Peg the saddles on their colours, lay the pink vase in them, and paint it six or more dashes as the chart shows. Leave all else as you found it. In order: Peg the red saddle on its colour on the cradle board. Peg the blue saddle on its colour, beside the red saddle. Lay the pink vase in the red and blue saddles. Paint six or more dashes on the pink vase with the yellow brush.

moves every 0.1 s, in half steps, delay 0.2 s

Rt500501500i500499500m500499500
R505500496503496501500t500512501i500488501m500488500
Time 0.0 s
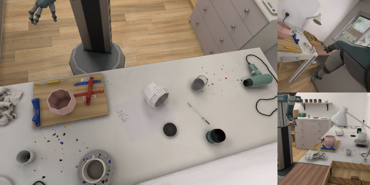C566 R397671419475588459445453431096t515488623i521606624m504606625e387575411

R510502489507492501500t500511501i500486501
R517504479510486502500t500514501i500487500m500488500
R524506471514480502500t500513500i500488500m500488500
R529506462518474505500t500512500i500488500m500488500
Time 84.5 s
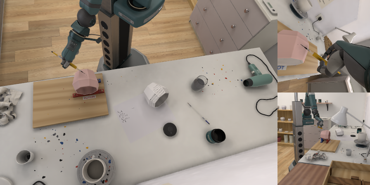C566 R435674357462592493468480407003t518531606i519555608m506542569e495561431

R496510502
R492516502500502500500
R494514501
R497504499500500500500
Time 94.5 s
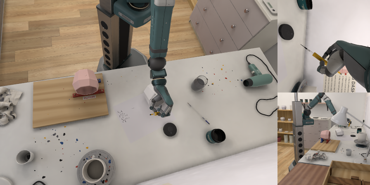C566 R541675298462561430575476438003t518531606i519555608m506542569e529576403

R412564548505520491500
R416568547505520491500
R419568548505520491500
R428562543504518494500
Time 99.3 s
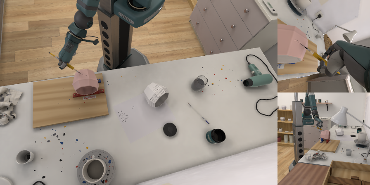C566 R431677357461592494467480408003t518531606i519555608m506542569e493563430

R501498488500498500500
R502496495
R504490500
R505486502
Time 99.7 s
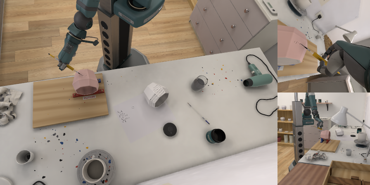C566 R431677356461592494467480408003t518531606i519555608m506542569e492563429

R501490506
R494498510500502500500
R488508508500504500500
R490516502
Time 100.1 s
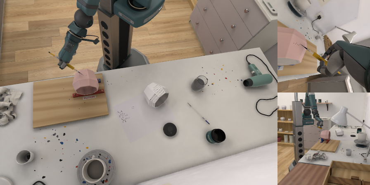C566 R432675356461592494468480408003t518531606i519555608m506542569e494562430

R494512501
hold
R500498496500500500500
R501498488500498500500
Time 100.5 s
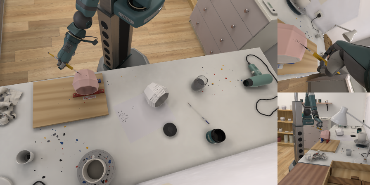C566 R430677357461592494466480408003t518531606i519555608m506542569e492563429

R502498490
hold
R504490500
R506484499
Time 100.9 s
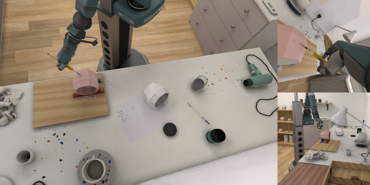C566 R430676356461592494467480408003t518531606i519555608m506542569e492564429

R500488504
R494500512500502500500
R489510510500504500500
R491516504
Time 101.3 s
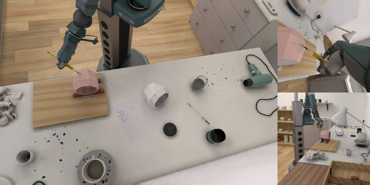C566 R431674356461592494467480408003t518531606i519555608m506542569e493563430

R494512501
hold
R499498494
R501498488500498500500
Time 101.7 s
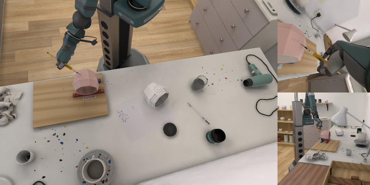C566 R429677357461592494465480408003t518531606i519555608m506542569e492564429

R502498490
hold
R504490498
R506482499
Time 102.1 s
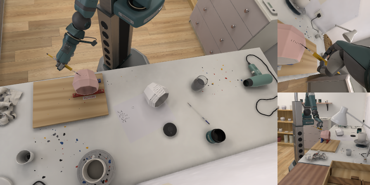C566 R429677356462592494466480408003t518531606i519555608m506542569e492564429

R508470498500498500500
R513464494501496502500
R534472477500488504500
R553488466501482506500
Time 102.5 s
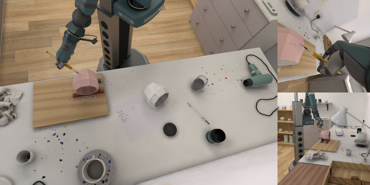C566 R430672355461592494467480408003t518531606i519555608m506542569e493562430

R543498473
hold
hold
R502500499500500500500
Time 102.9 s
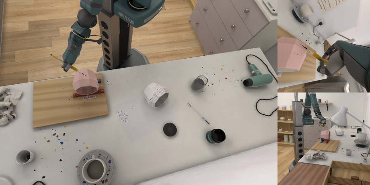C566 R438670351459591491476479405003t518531606i519555608m506542569e497561431

hold
hold
R537500476500486504500
R576500451500474509500
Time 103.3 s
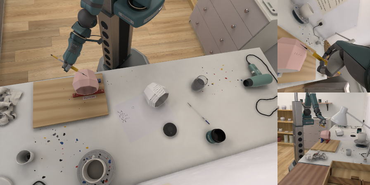C566 R438670350459591490476479405003t518531606i519555608m506542569e498561431

R600502439499468512500
R601502439499468512500
R602504440499468512500
R604502439499468512500
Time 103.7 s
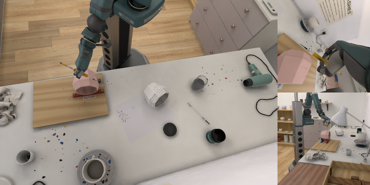C566 R453670341456588483494478403003t518531606i519555608m506542569e501561429

R607502440499468512500
R608502442496468511500
R608504444496468511500
R607502445496470511500
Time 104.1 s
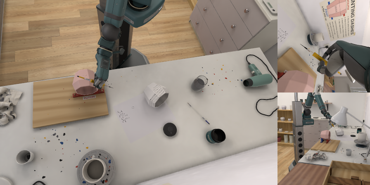C566 R473670329453584472518478404003t518531606i519555608m506542569e506562425

R608502447496470511500
R608502449496470511500
R609502450494472510500
R609502450494472510500
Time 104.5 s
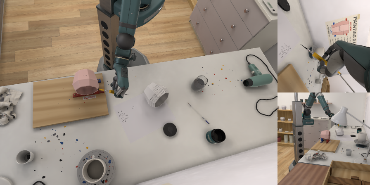C566 R492670320454580461537478410003t518531606i519555608m506542569e512564419

R610502452494472510500
R613504453494472510500
R611504454494474510500
R610504457494474510500
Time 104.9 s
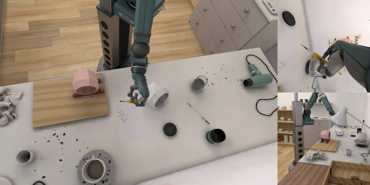C566 R516670308457574448557478421003t518531606i519555608m506542569e518567414

R611504458493476508500
R612502460491476509500
R612502460491476509500
R612504460491478509500
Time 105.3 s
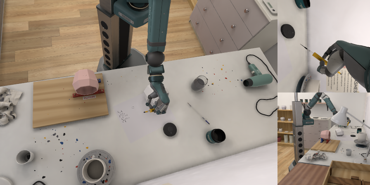C566 R538671299462568438572479434003t518531606i519555608m506542569e526572408

R613504462491478509500
R612504465491478509500
R613504466491478509500
R613504466491480509500
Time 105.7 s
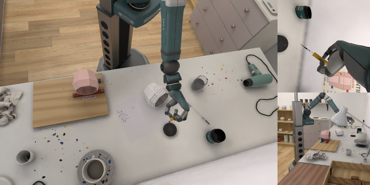C566 R558671292468563429581480445003t518531606i519555608m506542569e534578402

R613506466490480507500
R613506466488480508500
R613506466488482508500
R613506468488482508500
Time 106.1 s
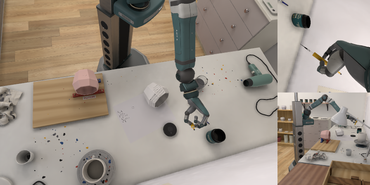C566 R581672285475556421589483459003t518531606i519555608m506542569e543586398

R612506469488482508500
R612506471488484508500
R610508470488484508500
R603516473489486505500
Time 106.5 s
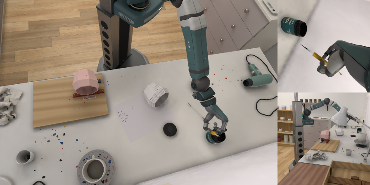C566 R604673278482548414595485472003t518531606i519555608m506542569e553598394

R580534486491488504500
R554550497495492503500
R530558508
R517560512497496499500
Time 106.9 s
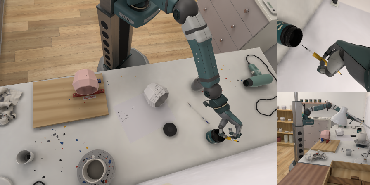C566 R624677273488541410598488482003t518531606i519555608m506542569e561614391

R511556515
R508546512
R503528507
hold
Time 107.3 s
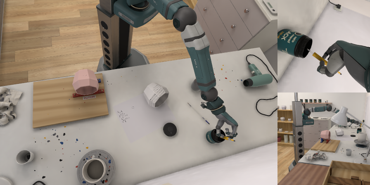C566 R629690275491539409598488485003t518531606i519555608m506542569e564623390

hold
hold
hold
hold
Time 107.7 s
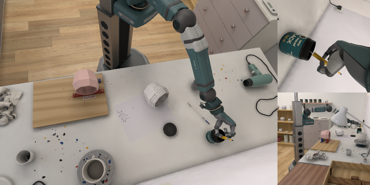C566 R629692275491539408598488485003t518531606i519555608m506542569e564625390

hold
R498482496
R494462492
R488440488502502499500
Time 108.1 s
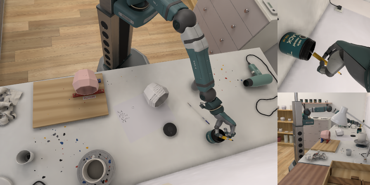C566 R629692275491539408598488485003t518531606i519555608m506542569e564625390

R478430486502504499500
R451432495505508497500
R423446506508512494500
R400460514511514490500
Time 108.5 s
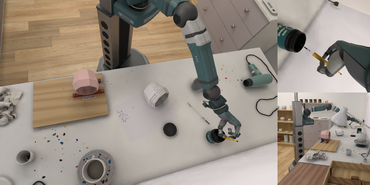C566 R625680273489540409598488483003t518531606i519555608m506542569e563618390

R392474520513516490500
R387482523513518490500
R382484523512520488500
R383484524512520488500
